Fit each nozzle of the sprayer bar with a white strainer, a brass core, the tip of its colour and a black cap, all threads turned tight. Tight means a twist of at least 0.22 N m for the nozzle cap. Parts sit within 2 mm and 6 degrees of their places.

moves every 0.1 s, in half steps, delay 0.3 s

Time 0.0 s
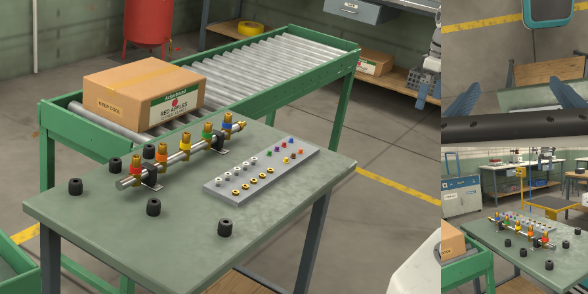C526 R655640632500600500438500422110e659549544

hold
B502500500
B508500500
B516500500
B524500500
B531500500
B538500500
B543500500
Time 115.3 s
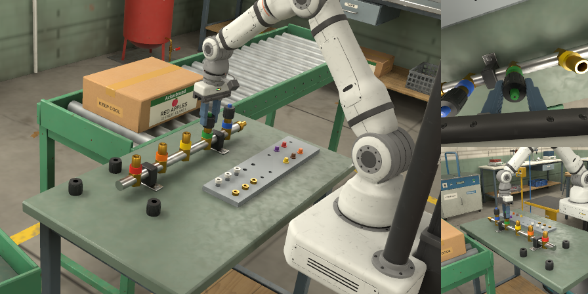C526 R511689665500600500417500445033e563574612

R500500497500588500500
R500500497499574498500
R500500497499558498500
R500500497500544500500
R500500497499538498500
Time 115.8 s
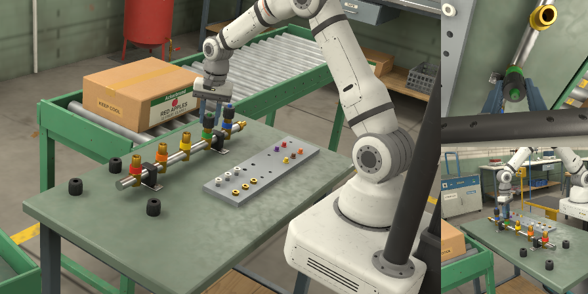C526 R511689665500600500403500524033e563574612

R500500497499536498500
R500500497499534498500
R500500497499534498500
R500500497499534498500
R500500497499534498500
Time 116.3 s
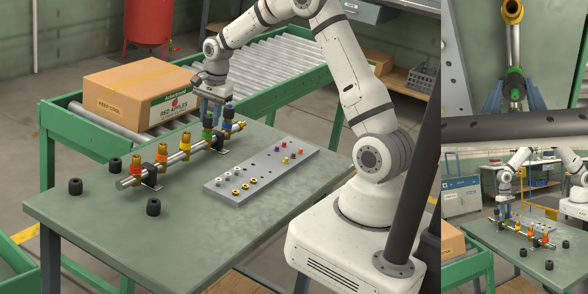C526 R511689665500600500418500557033e563573612

R500500497499534498500
R500500497499536498500
R499500498499536498500
R499500498499534498500
R499500498499534498500
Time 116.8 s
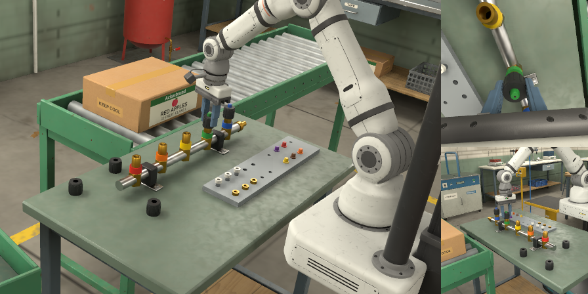C526 R511689665500600500441500581033e563573612

R499500498499534498500
R499500498500534500500
R499500498500534500500
R499500498499536498500
R500500500500498500500
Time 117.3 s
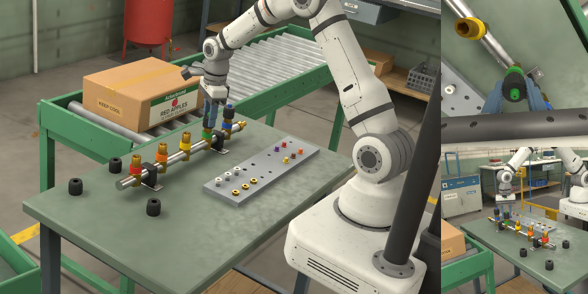C526 R511689665500600500470499595033e563573612

hold
hold
hold
hold
R500500500500498500511
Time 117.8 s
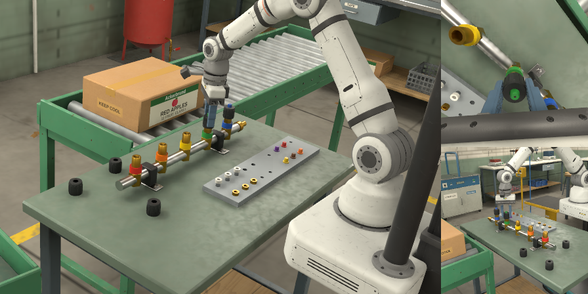C526 R511689665500600500475500597033e563573612

hold
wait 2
R500498500500498500500
R502466499500488500500
R502424499500472500486
R509418486500462500500
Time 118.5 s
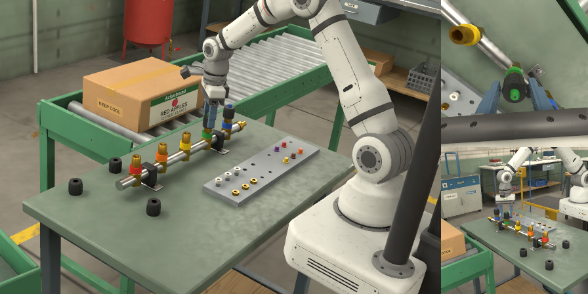C526 R511689665500600500475500597044e563574612

R520444472500460500500
R534482451499460498500
R549508431499462498500
R555528420500462500500
R555542420500462500500
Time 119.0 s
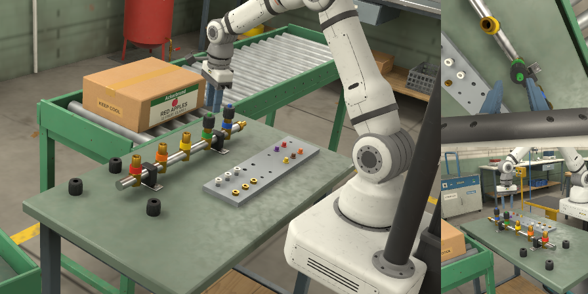C526 R514674661500600501448499586030e570565604

R553554427500460500500
R549564431499460498500
R542572439499462498500
R534576451500462500500
R523568469500462500500
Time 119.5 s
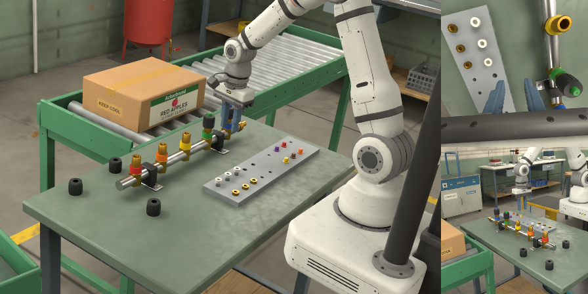C526 R529685641500600501421499561030e575559596

R512552484500462500500
R505530493500472500500
hold
hold
hold
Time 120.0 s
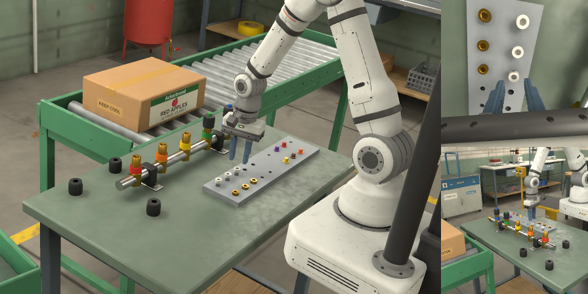C526 R535702632500600501405500530030e570563600

R497510500499500498500
R497518500
R497522500
R500518500
R502512499
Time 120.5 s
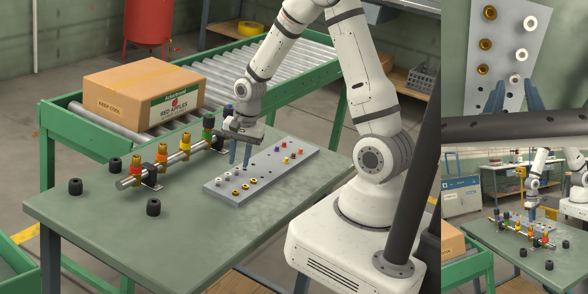C526 R535704631501600500404501528030e568564601

R500506500
R500502500
hold
R500500500498500501482
hold
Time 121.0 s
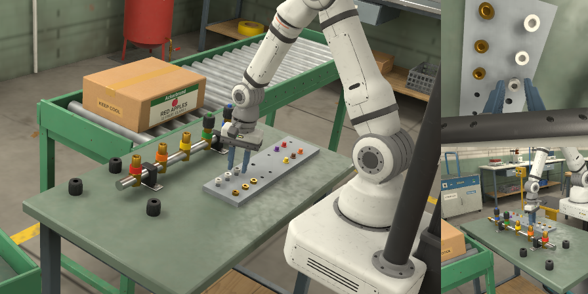C526 R535707631501600500404501528030e567566603

R500500500500500500500
hold
R500496500500498500500
R500478500500484500500
R498458501500468500500
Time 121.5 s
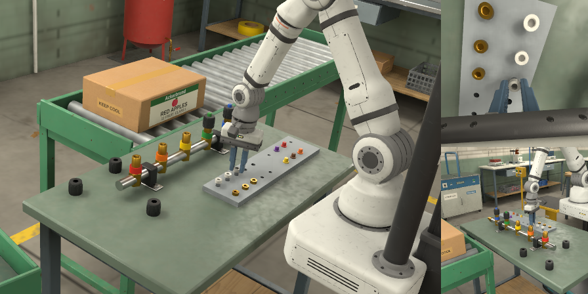C526 R535707631500600500404500528018e567566603

R486446505500462500500
R467442511500462500500
R447442515500460500500
R433440521500460500500
R428442523500462500500
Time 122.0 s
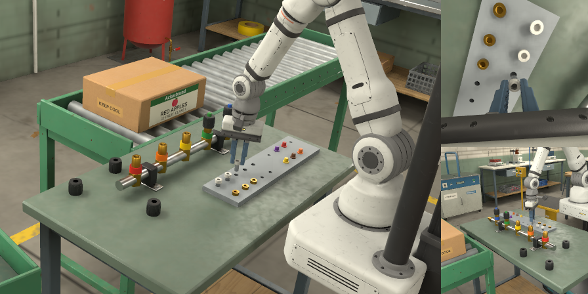C526 R533698632500600500400500506018e571561598

R423446525500462500500
R420452524500460500500
R419458526498460501500
R422468526498462501500
R429482522500462500500
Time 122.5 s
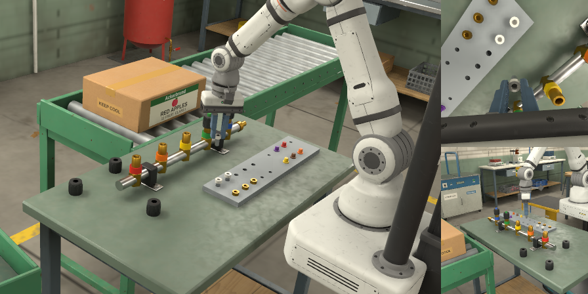C526 R514683638501600500405501470018e567562596

R449502515501462502500
R473516508501464502500
R491514505500476500500
R498506501500492500500
hold
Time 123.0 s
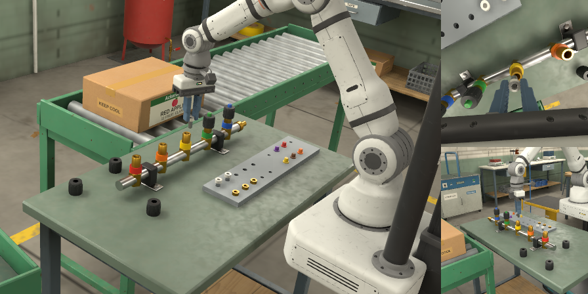C526 R496679644500600500422500438018e559568599

hold
hold
hold
R502500499
R503504500
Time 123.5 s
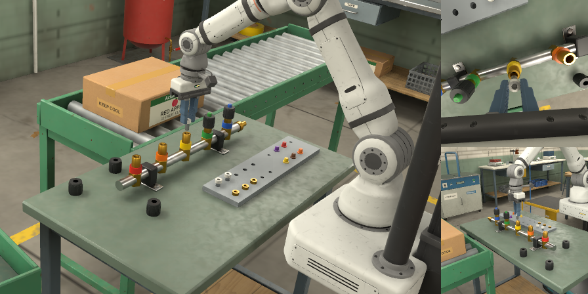C526 R496680644500600500426500433018e559569599

R503508500
R503510500
R500510500
R500510500
R500510500
R500512500
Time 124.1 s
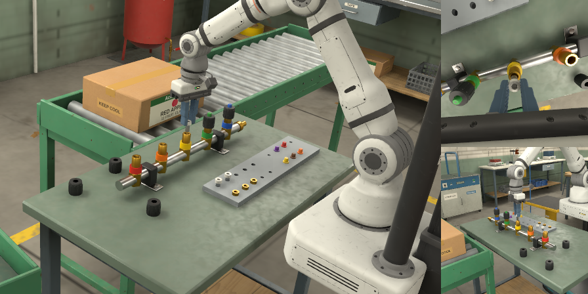C526 R496682644500600500426500433018e558570600

R500512500
R500512500
R502510499
R502510499
R500510500
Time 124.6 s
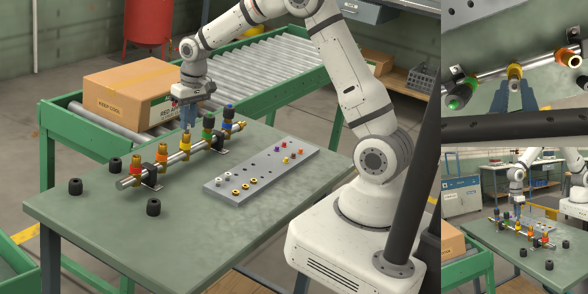C526 R496685644500600500426500433018e557571601

R500510500
R500510500
R500512500
R500512500
R500500500
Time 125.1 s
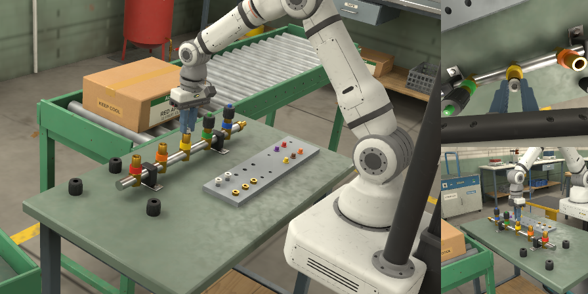C526 R496688644500600500426500433018e556572601

hold
hold
hold
hold
hold
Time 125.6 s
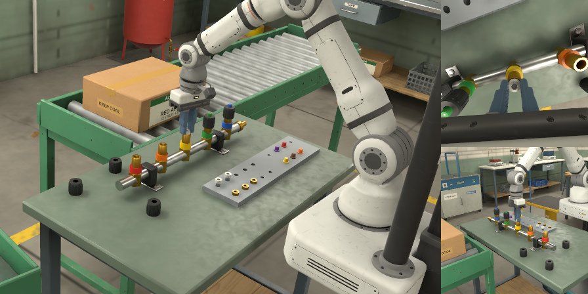C526 R496688644500600500426500433018e556572601

R500500500500500500511
hold
hold
hold
R500496500
R500486500500496500500
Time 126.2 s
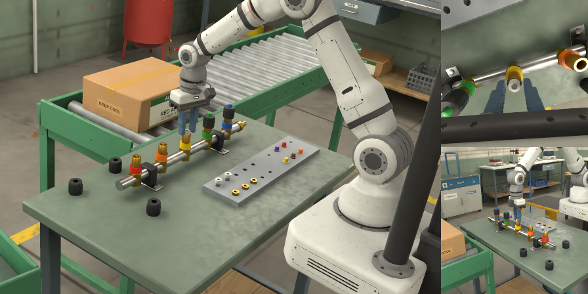C526 R496688644500600500426500433029e556572601

R504474499500494500500
R522472492500492500500
R542478482500492500500
R566496472500494500500
R580510467500494500500
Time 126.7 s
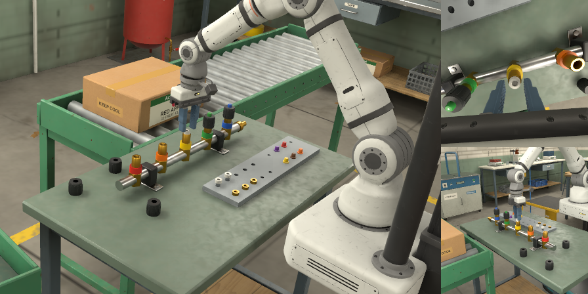C526 R498684643500600500429500430029e558569600

R589522465500492500500
R588528463500492500500
R588532463500494500500
R586534465500494500500
R584538466499492498500
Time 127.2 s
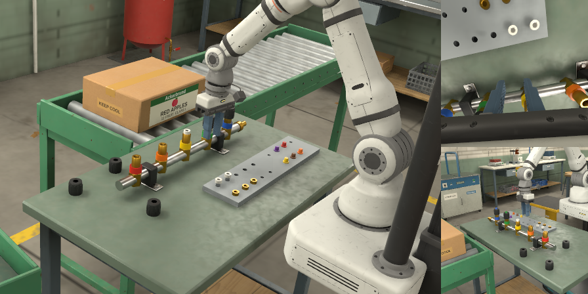C526 R519687635500600500434500425029e569561595

R582544466499492498500
R574546470500494500500
R564546473500494500500
R545540482500492500500
R526532490500492500500
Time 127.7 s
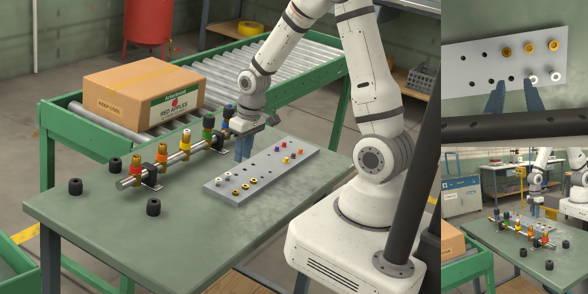C526 R541698626500600500438500421029e575558595

R510518496
R503506497
hold
hold
R497510500
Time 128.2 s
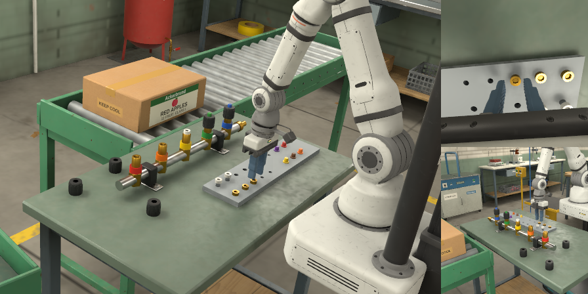C526 R547705623500600500442500418029e574560598

R497520500
R497522500
R499518498
R500512500
R500508500
hold
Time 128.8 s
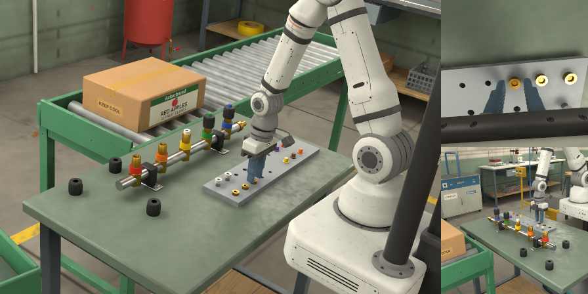C526 R547709623500600500442500418029e571563601

hold
R500500500500500500483
hold
hold
hold
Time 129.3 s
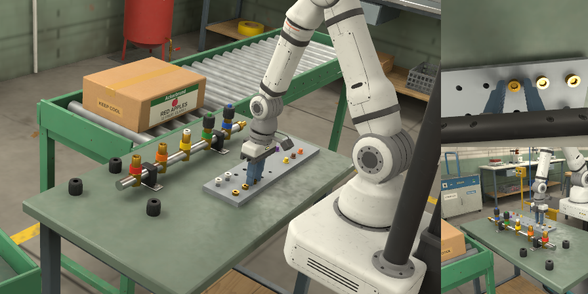C526 R547710623500600500442500418029e570564601

R500496500
R500486500
R497472500
R480448507
R458430518
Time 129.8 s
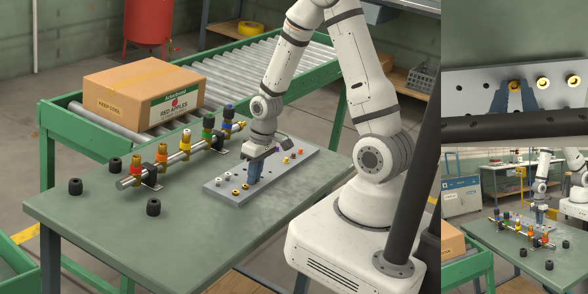C526 R547710623500600500442500418018e571563601

R434426528
R418434534
R407444539
R404450542
R401456542500500500500
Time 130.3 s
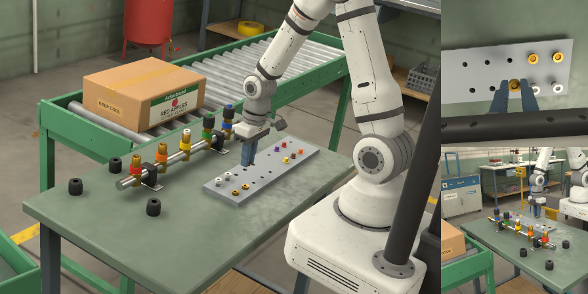C526 R536694627500600500442500418018e575558593

R401462542
R401472542
R407482539
R428500531
R455512518
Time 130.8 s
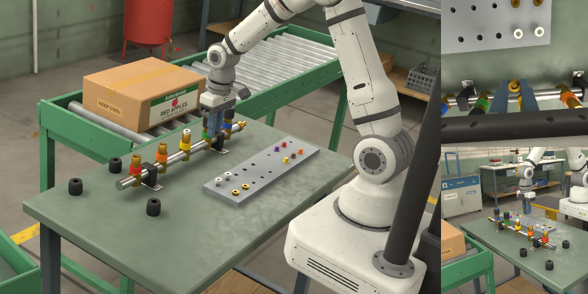C526 R510682638500600500442500418018e565564596

R479512510
R494504502
hold
hold
hold
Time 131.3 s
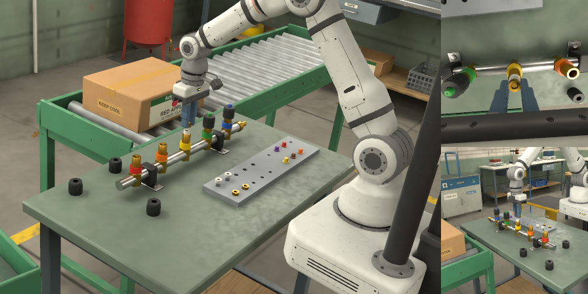C526 R496683644500600500442500418018e558570600

R500502500
R502506499
R502510499
R500512500
R500510500
R500510500
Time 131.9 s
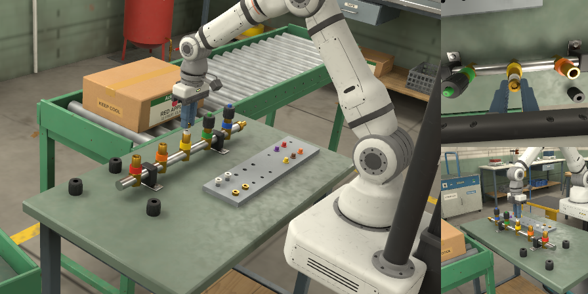C526 R496684644500600500442500418018e558570600

R502510499
R500510500
R500500500
hold
hold
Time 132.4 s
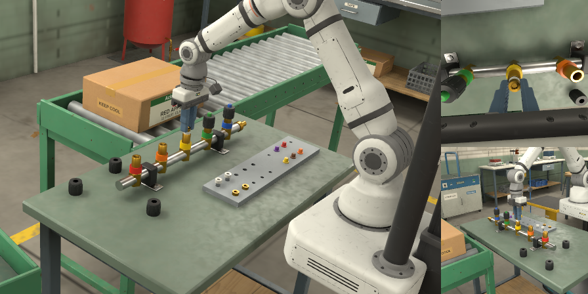C526 R496686644500600500442500418018e557571601

hold
hold
hold
R500500500500500500510
hold
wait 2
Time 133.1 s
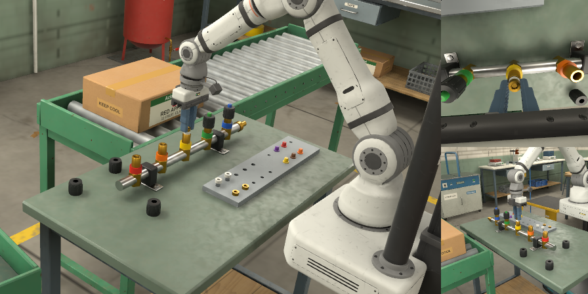C526 R496686644500600500442500418018e557571601

hold
hold
R500494500
R500482500
R511470501
R535466507
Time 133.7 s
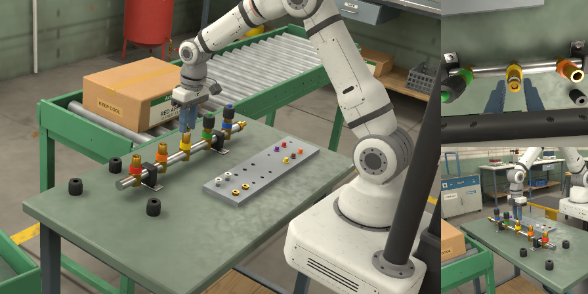C526 R496686644500600500442500418028e557571601

R562472513
R590486517
R606502521
R612514522
R610520523
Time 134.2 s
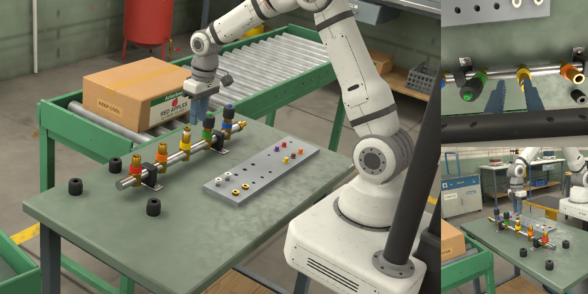C526 R508679646500600500442500418028e566564599

R610524523
R609528522
R608532523
R606536521
R606540521
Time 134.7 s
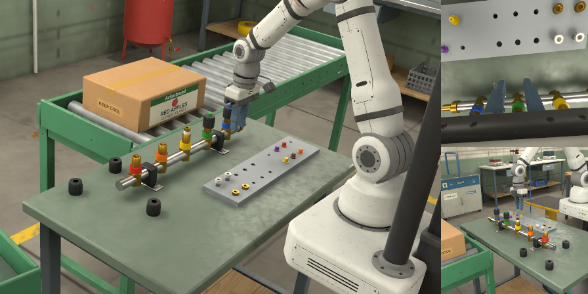C526 R538685652499600500442499418028e579560601

R602544520
R595550521
R578552517
R552546511
R528534505
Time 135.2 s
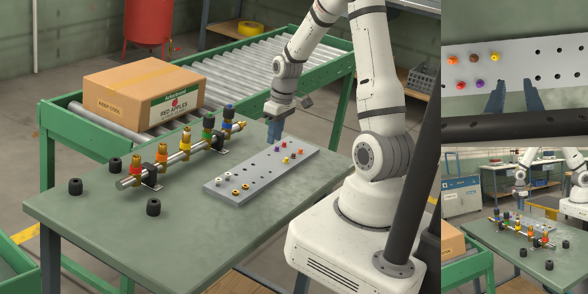C526 R565696658499600500442499418028e588561610

R510518502
hold
hold
hold
hold
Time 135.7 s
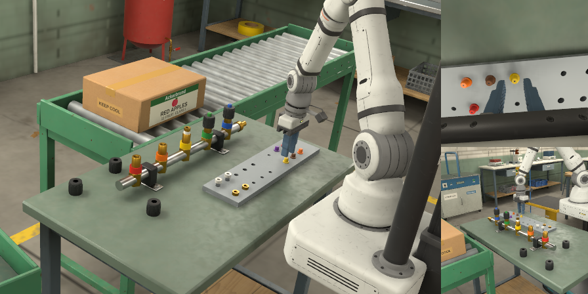C526 R573704659500600500442500418028e590564616

R500510500
R500522500
R500526500
R498520501
R500514500
R500508500
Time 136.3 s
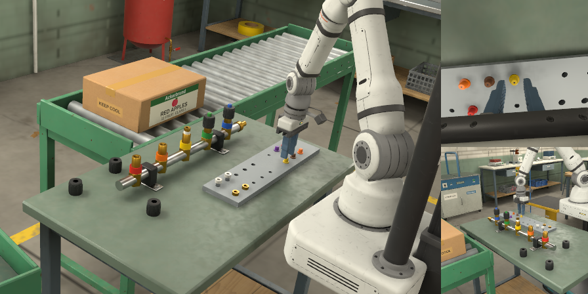C526 R573707659500600500442500418028e589566619

hold
hold
R500500500500500500479
hold
hold
hold
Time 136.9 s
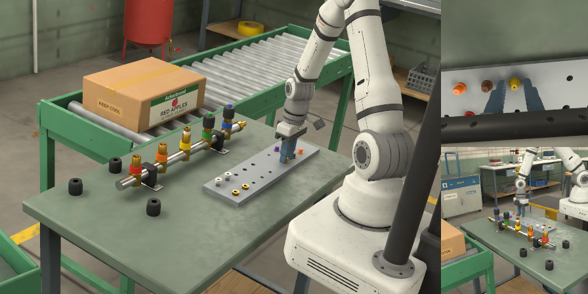C526 R573709659500600500442500418028e588568620

hold
hold
R500498500
R500486500
R496472498500500500504
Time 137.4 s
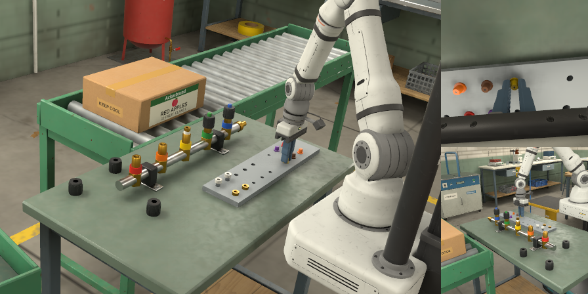C526 R573709659500600500442500418011e588568620

R476452494
R453440488
R427436484
R410440483
R401448481
